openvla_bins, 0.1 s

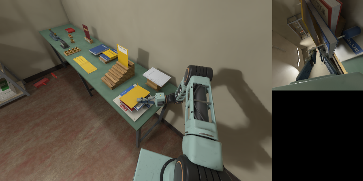R 26 79 803, -99 7 8, 10 72 68, 13. Base. Head 16 50. Camera 759, 0 -64 -77

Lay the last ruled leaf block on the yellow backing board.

137 129 123 128 129 129 24 128 128 128 128 128
